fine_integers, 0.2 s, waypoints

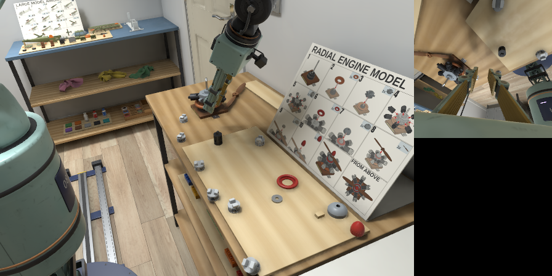R 597 77 925, -21 43 -88, -78 -62 -12, 33. Camera 292 -753 1353, 26 80 -53, 93 -36 -9
59744,7679,92524,-25156,11676,5513,3328

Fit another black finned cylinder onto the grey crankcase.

60415,2962,91924,-24294,11144,8354,3327
